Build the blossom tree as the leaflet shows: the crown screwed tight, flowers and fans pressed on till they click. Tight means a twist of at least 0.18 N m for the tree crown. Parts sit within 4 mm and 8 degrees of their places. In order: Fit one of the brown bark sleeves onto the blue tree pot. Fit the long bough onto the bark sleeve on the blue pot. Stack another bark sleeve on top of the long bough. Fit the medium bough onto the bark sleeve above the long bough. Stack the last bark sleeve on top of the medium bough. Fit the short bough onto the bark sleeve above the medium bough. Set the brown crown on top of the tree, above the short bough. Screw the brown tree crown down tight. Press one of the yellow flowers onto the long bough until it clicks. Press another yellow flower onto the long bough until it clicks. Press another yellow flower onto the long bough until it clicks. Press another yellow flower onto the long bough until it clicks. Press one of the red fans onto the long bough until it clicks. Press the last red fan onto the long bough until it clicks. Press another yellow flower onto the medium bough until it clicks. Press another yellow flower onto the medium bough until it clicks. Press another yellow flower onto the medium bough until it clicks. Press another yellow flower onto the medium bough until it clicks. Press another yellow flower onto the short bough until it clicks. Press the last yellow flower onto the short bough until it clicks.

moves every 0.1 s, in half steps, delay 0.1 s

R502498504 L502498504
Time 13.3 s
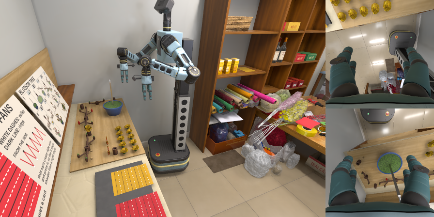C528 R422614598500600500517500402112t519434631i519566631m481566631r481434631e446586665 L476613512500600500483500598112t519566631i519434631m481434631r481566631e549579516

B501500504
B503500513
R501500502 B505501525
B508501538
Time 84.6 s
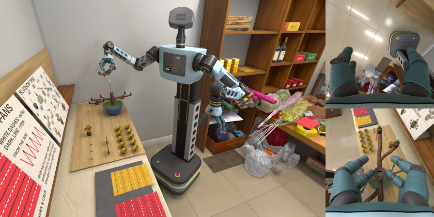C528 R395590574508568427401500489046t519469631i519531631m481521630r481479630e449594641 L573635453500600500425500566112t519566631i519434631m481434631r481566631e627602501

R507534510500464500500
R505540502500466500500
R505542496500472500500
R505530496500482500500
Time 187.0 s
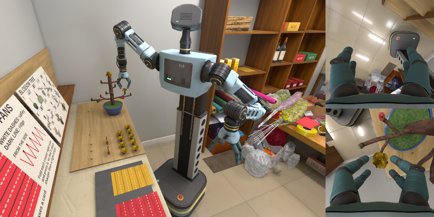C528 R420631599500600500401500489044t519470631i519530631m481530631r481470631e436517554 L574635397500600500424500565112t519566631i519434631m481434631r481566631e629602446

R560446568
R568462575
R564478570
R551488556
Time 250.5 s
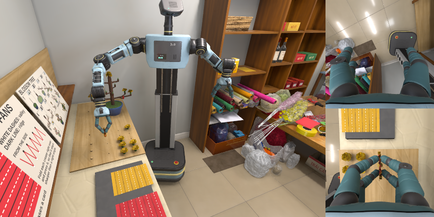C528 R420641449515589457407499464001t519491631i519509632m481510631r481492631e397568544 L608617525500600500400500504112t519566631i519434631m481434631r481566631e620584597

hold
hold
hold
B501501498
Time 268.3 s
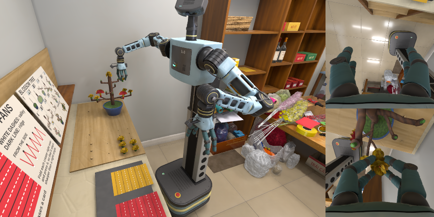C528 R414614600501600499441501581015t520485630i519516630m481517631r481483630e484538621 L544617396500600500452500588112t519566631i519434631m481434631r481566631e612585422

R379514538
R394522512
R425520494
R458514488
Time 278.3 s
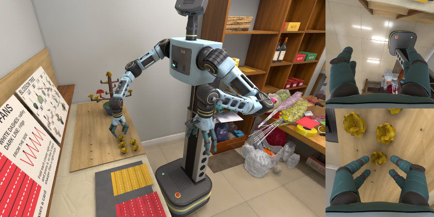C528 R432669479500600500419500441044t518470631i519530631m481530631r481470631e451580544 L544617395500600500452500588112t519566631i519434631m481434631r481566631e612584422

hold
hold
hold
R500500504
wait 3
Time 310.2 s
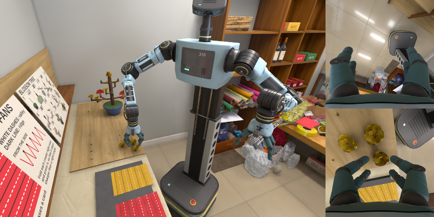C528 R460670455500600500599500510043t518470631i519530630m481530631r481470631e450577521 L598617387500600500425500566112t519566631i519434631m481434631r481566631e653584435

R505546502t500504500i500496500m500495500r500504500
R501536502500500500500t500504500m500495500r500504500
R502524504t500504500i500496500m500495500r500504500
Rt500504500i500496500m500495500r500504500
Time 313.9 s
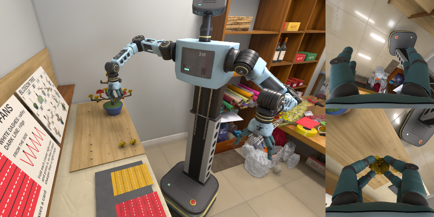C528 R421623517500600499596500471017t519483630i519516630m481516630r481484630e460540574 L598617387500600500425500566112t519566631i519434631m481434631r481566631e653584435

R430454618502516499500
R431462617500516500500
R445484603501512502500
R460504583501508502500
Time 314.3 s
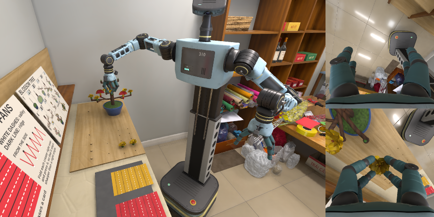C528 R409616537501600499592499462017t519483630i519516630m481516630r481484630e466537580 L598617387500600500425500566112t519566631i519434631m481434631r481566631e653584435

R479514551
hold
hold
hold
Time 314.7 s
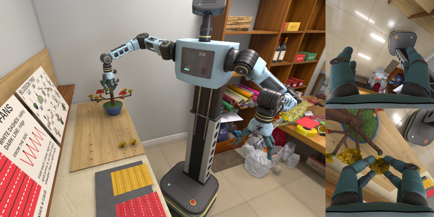C528 R405618545501600499591499460017t519483630i519516630m481516630r481484630e467536580 L598617387500600500425500566112t519566631i519434631m481434631r481566631e653584435

hold
Rt499510496i501487495m501483493r501515494
Ri501487495m501483493r501515494
R504498498i501487496m501483493r501515494
Ri501487496m501483493r501515494
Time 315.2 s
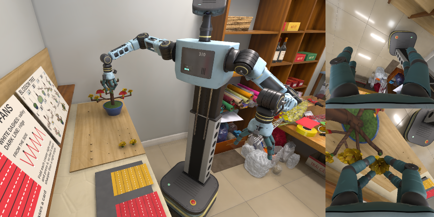C528 R405618545500600500591500460017t519483630i519516630m481516630r481484630e467536580 L598617387500600500425500566112t519566631i519434631m481434631r481566631e653584435

Ri501487496m501483493r501515494
Ri501487495m501483493r501514494
Ri501487495m501483493r501514494
Ri501487495m501483493r501514494
Ri501487495m501483493r501514495
R503498501i501487495m501483493r501514495
R505498507i501487495m501483493r501514495
R507498510i501487495m501483493r501514494
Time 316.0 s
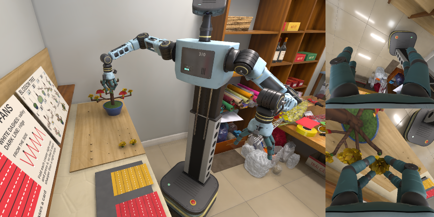C528 R405618545500600500591500460017t519483630i519516630m481516630r481484630e467536580 L598617387500600500425500566112t519566631i519434631m481434631r481566631e653584435

R507498512i502487495m501483493r502514494
R507498512i502487495m502483493r502514494
R507498512i502487495m502483493r502514495
R507500512i502487495m502483493r502514495
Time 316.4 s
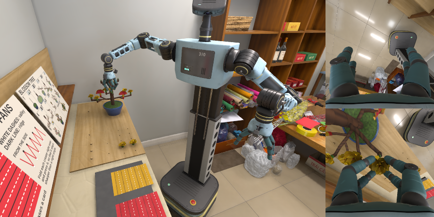C528 R406617547500600500591500460017t519483630i519516630m481516630r481484630e469535581 L598617387500600500425500566112t519566631i519434631m481434631r481566631e653584435

R507504512i502487495m502483493r502514495
R507508510i502487495m502483493r502514495
R503510507i502487495m502483493r502514494
R502512504i502487495m502483493r502514494
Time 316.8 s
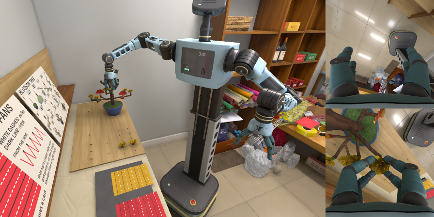C528 R407618549500600500591500460017t519483630i519516630m481516630r481484630e470535582 L598617387500600500425500566112t519566631i519434631m481434631r481566631e653584435

R500512500i502487495m502483493r502514494
R502512499i502487495m502483493r502514495
R502512499i502487495m502483493r502514495
R503510501i502487495m502483493r502514495
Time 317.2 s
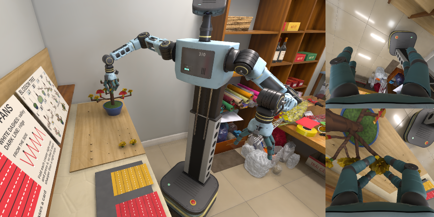C528 R407620549500600500591500460017t519483630i519516630m481516630r481484630e469535581 L598617387500600500425500566112t519566631i519434631m481434631r481566631e653584435

Ri502487495m502483493r502514495
Ri502487496m502483493r502514495
R502500499t499510497i502487496m502483493r502514495
Ri502487496m502483493r502514495
Ri502487495m502483492r502514494
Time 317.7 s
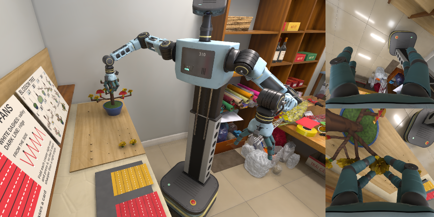C528 R407621549500600500591500460017t519483630i519516630m481516630r481484630e469535581 L598617387500600500425500566112t519566631i519434631m481434631r481566631e653584435

Ri502487495m502483493r502514495
Ri502487495m502483493r502514495
Ri502487495m502483492r502514494
Rt499506498i501492497m501490496r501509497
Rt500501500i500499500m500498500r500502500
Rt500498500i500502500m500502500r500498500
Rt500496500i500504500m500504500r500496500
Rt500492500i500509500m500509500r500492500
Rt499488500i500513500m500514500r500487500
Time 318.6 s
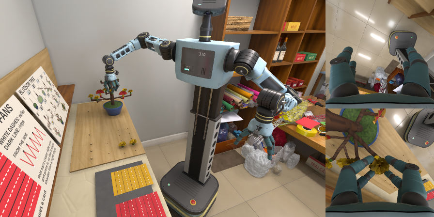C528 R407621549500600500591500460023t519480630i519519630m481519631r481480630e469535581 L598617387500600500425500566112t519566631i519434631m481434631r481566631e653584435

Rm500510500
Rt500495500i500506500m500506500r500494500
hold
hold
hold
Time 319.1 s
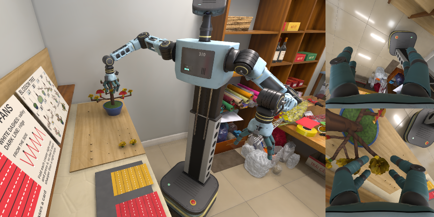C528 R407621549500600500591500460045t519469630i519530631m481530631r481470631e469535581 L598617387500600500425500566112t519566631i519434631m481434631r481566631e653584435

Rt500501501
R503492501
R503480501
R503460497500502500500
R506440489
R512438468500504500500
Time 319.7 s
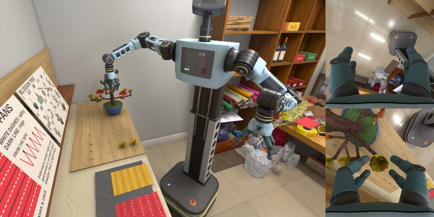C528 R407617549500600500591500459044t519470631i519530631m481530631r481470631e470535582 L598617387500600500425500566112t519566631i519434631m481434631r481566631e653584435

R526464434500508500500
R537500405500512500500
R542532388500514500500
R543550385500516500500
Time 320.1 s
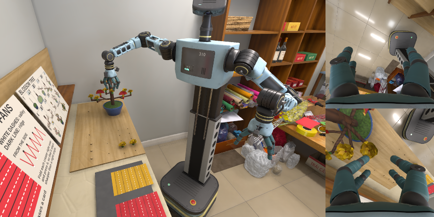C528 R411612538500600500589500455044t519470631i519530631m481530631r481470631e470534582 L598617387500600500425500566112t519566631i519434631m481434631r481566631e653584435

R544560387499518498500
R543564389499520498500
R544568391499522498500
R543570394498522501500
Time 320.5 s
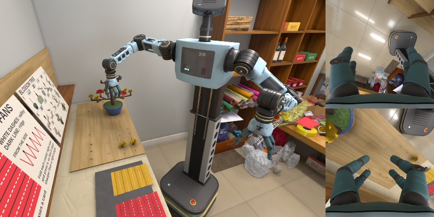C528 R418623519501600501584500446044t519470631i519530631m481530631r481470631e462539576 L598617387500600500425500566112t519566631i519434631m481434631r481566631e653584435

R543574394498522501500
R542574396498522501500
R542576396498522501500
R540576397498522501500
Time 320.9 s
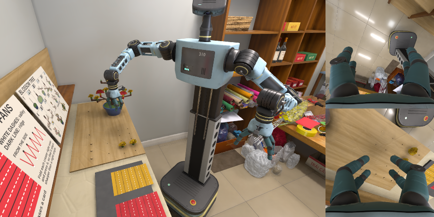C528 R424635501501600501576500435044t519470631i519530631m481530631r481470631e453547566 L598617387500600500425500566112t519566631i519434631m481434631r481566631e653584435

R540578397498522501500
R542580401500520500500e473560409
R540582402501520502500
R538582403499518503500
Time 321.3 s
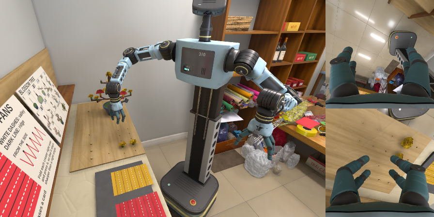C528 R430649484501600501567500426044t519470631i519530631m481530631r481470631e447558552 L598617387500600500425500566112t519566631i519434631m481434631r481566631e653584435

R537586405499516503500
R535584415498514501500
R528580435498510501500
R518564457
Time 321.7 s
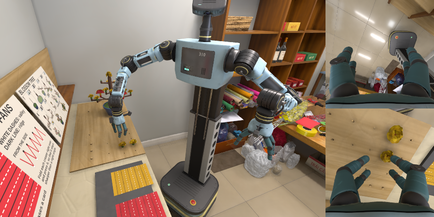C528 R436663468501600501560500420044t519470631i519530631m481530631r481470631e446569535 L598617387500600500425500566112t519566631i519434631m481434631r481566631e653584435

R510538478499504503500
hold
R500504500
hold
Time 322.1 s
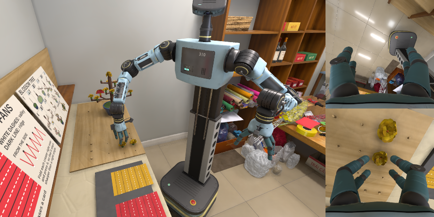C528 R438669464500600501558500419044t519470631i519530631m481530631r481470631e448575528 L598617387500600500425500566112t519566631i519434631m481434631r481566631e653584436

hold
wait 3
R500498504
hold
hold
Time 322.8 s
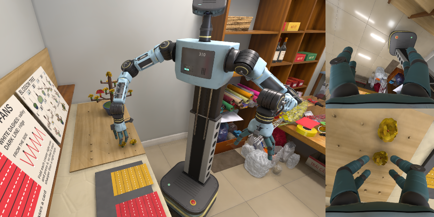C528 R438670464500600500558500419044t519470631i519530631m481530631r481470631e448575528 L598617387500600500425500566112t519566631i519434631m481434631r481566631e653584435

hold
R504516500498498501500t500504500i500497501m500497501r500503501
R508532499t500506500i500496501m500495501r500504501
R509544500i500495500m500495500r500504500
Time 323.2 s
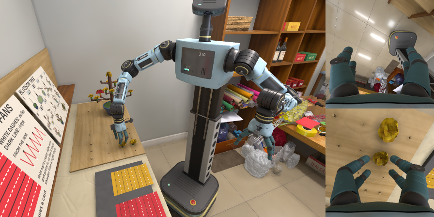C528 R438671464500600500559500419041t519472631i519529631m481529631r481471631e448575528 L598617387500600500425500566112t519566631i519434631m481434631r481566631e653584435

R507544501t500506500i500495500m500494500r500505500
R503536501t500506500i500494500m500494500r500505500
R503524501t500506500i500495500m500495500r500505500
R501512502t500506500i500495500m500494500r500505500
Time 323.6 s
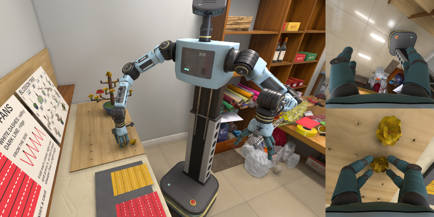C528 R439678464500600500559500419027t519480631i519523631m481522631r481476631e450578526 L598617387500600500425500566112t519566631i519434631m481434631r481566631e653584435

R501504502t500506500i500495500m500494500r500505500
Rt500500499i500495500m500499500r500505500
Ri500495500r500505500
Rt500504499i500497499m500495498r500503499
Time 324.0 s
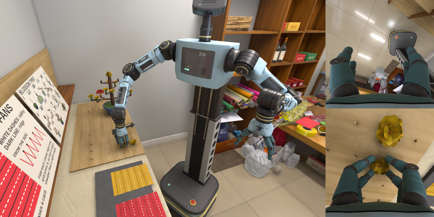C528 R439679464500600500559500419020t519483631i519519631m481520632r481481631e451579525 L598617387500600500425500566112t519566631i519434631m481434631r481566631e653584436

Rt500510498i500491497m500487496r500509497
Rt500514496i500485494m500481493r500516494
Rt499514495i500483493m500480493r500517493
Ri500483493
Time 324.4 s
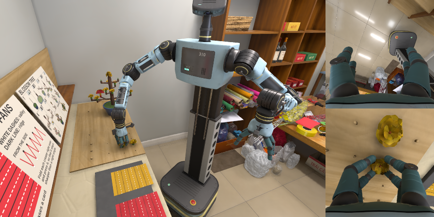C528 R439679464500600500559500419015t520485631i519517631m481517631r481483631e451579525 L598617387500600500425500566112t519566631i519434631m481434631r481566631e653584435

Rt499512495
R501492502
R501476502
R492456512
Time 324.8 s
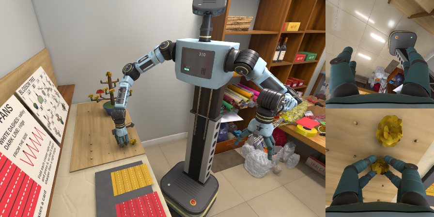C528 R439678464500600500559500419015t520486631i519517631m481517631r481484630e451579525 L598617387500600500425500566112t519566631i519434631m481434631r481566631e653584435

R474438531
R456426554499502498500
R441418574499504498500
R431416587501506497500
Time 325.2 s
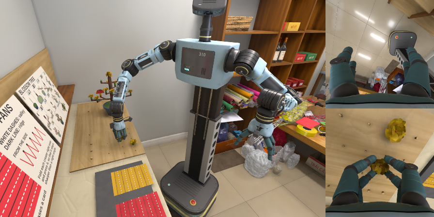C528 R434668469500600499558500419015t520486631i519517631m481517631r481484630e448574531 L598617387500600500425500566112t519566631i519434631m481434631r481566631e653584436

R426416591502508499500
R424418595502508499500
R424418595500508500500
R424418596500508500500
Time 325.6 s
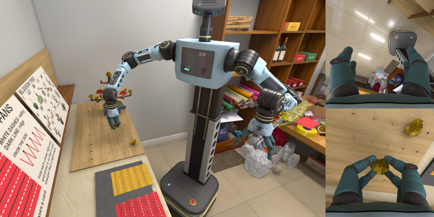C528 R422655484500600499555500417015t520486631i519517631m481517631r481484630e447564545 L598617387500600500425500566112t519566631i519434631m481434631r481566631e653584435

R425420598502508499500
R425420598502508499500
R426422600502508499500
R426422600500510500500
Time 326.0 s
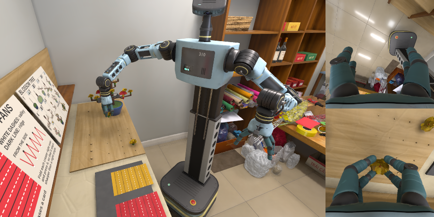C528 R410641500500600500551500414015t520486631i519517631m481517631r481484630e449555556 L598617387500600500425500566112t519566631i519434631m481434631r481566631e653584435

R426422600500510500500
R428422599500510500500
R430424600502508499500
R431424602502508499500
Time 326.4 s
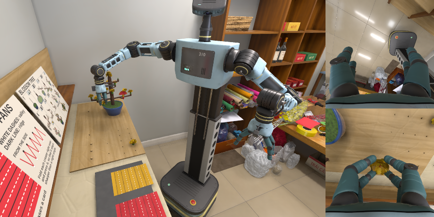C528 R397628517500600499546499411015t520486631i519517631m481517631r481484630e452549563 L598617387500600500425500566112t519566631i519434631m481434631r481566631e653584435

R430424605500508500500
R433426606500510500500
R434426608501508502500
R436428609503508501500
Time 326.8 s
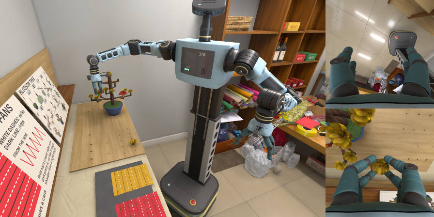C528 R385616534501600499542499409015t520486631i519517631m481517631r481484630e453546566 L598617387500600500425500566112t519566631i519434631m481434631r481566631e653584435

R437428611503508501500
R443432614
R452438619501506502500
R477454613503506501500t498511496i501483493m501481492r501514494
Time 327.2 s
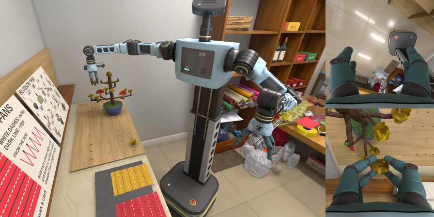C528 R375604553501600499539499408015t520486631i519517631m481517631r481484630e451546563 L598617387500600500425500566112t519566631i519434631m481434631r481566631e653584435

R507478595
R523494567
R521500539
hold
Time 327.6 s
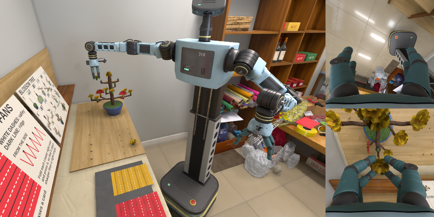C528 R375601568501600500536499407015t519485631i519517631m481517631r481484630e450546562 L598617387500600500425500566112t519566631i519434631m481434631r481566631e653584435

hold
hold
hold
hold
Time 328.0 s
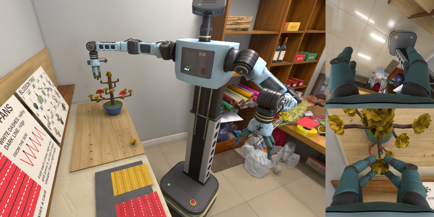C528 R376601569501600500536500407015t519485631i519517631m481517631r481484630e452545564 L598617387500600500425500566112t519566631i519434631m481434631r481566631e653584435

hold
R504496500
hold
hold
hold
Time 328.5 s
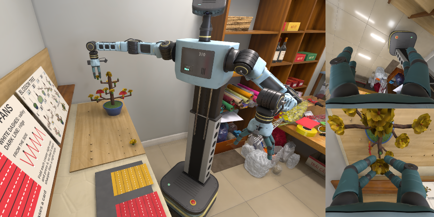C528 R376600569501600500536500407015t519485631i519517631m481517631r481484630e452545564 L598617387500600500425500566112t519566631i519434631m481434631r481566631e653584435

R504498500
R507498501
R512498501
R514498503
R515496504
